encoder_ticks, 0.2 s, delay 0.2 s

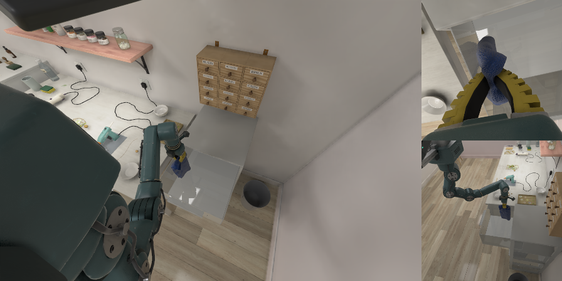R joints -121 -26 68 59 0 -100 30, -128 335 890, 0 0 -100, 100 2 0, 5. Torso joints 381. Base. Head 113 54. Camera 171 67 1568, -23 53 -81, 92 40 0
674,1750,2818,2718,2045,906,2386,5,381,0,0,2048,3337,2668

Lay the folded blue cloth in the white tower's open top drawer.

682,1746,2813,2719,2045,915,2378,7,381,0,0,2048,3336,2667
